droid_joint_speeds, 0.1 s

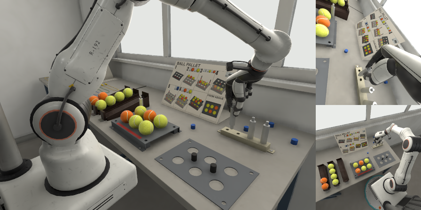R joints 34 29 90 22 72 -121, 622 -221 132, 1 0 -100, 70 71 0, 5, tips 21 47 176, 23 84 178, 9 63 95, -14 58 84, -30 58 76. Torso joints 474. Base. Camera -85 -450 436, 69 63 -37, 66 -75 -4

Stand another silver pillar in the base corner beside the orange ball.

[-0.23, -0.44, 0.49, -0.03, 0.02, -0.02, 1.00, 0.000, 0.000, 0.000, 0.000, 0.000, 0.000, 0.001, 0.002, -0.025, -0.009, 0.007, -0.025, -0.006, 0.008, -0.020, 0.000, 0.000, 0.000, 0.00]
